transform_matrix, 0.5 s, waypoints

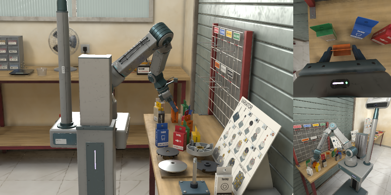R 358 -376 82, 4 -51 -86, -100 -9 0, 66. Base. Camera -1767 -249 674, 97 2 -24, 2 -100 1
matrix: 0.082 -0.996 0.043 0.358 -0.853 -0.092 -0.513 -0.376 0.515 0.005 -0.857 0.082; gripper: 0.066
base: 0.000 0.000 0.000

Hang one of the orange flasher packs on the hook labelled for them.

matrix: 0.082 -0.996 0.044 0.357 -0.853 -0.093 -0.513 -0.375 0.515 0.004 -0.857 0.073; gripper: 0.058
